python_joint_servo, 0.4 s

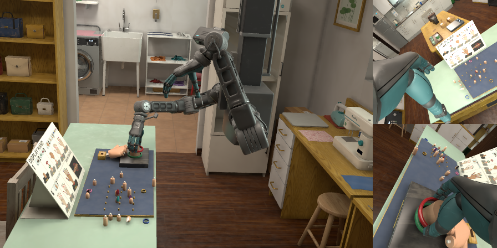R joints 40 46 -45 103 80 -69 -37, 513 -157 86, 3 0 -100, 26 97 1, 72, tips 14 5 125, 21 91 126, 4 92 125, -13 87 122. L joints 126 80 -62 109 99 -115 32, 338 408 561, 0 0 -100, -100 0 0, 96, tips 15 12 123, 21 -106 124, 4 -106 125, -13 -107 122. Torso joints 306. Base. Camera 455 1817 980, -9 -93 -35, -99 7 7
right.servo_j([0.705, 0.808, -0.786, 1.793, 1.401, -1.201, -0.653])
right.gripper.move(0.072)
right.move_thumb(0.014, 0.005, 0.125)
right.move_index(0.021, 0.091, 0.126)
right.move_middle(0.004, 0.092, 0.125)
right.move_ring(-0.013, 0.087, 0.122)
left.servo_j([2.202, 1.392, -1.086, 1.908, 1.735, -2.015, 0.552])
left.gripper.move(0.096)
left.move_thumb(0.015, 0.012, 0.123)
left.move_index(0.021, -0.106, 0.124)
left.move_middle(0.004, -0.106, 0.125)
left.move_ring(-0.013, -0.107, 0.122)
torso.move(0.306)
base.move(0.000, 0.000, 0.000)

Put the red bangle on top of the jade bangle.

right.servo_j([0.688, 0.798, -0.794, 1.768, 1.399, -1.186, -0.673])
right.gripper.move(0.057)
right.move_thumb(0.015, 0.021, 0.124)
right.move_index(0.020, 0.081, 0.126)
right.move_middle(0.004, 0.086, 0.124)
right.move_ring(-0.013, 0.086, 0.122)
